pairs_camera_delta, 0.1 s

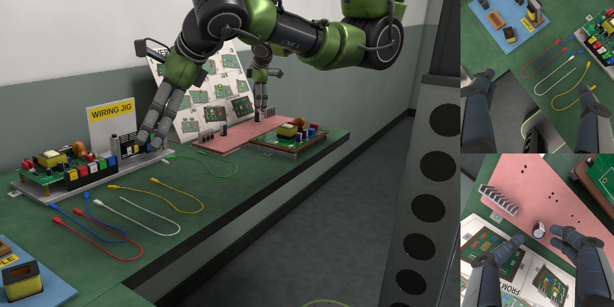R 101 -173 1379, -1 93 37, 13 37 -92, 41, tips 0 -29 146, 12 28 146, -12 28 146. L -138 -44 659, -49 85 19, -18 -31 93, 126, tips 0 75 145, 12 -74 147, -12 -74 147. Base. Camera 418, 1 -93 -37

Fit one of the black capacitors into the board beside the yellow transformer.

R: position x=-1 y=+7 z=+3 grip=-8 thumb thumb_x=+0 thumb_y=+4 thumb_z=-1 index index_x=+0 index_y=-3 index_z=+0 middle middle_x=+0 middle_y=-3 middle_z=+0 | L: position x=+0 y=+0 z=+0 | base forward=+0 left=+0 turn_left=+0.0
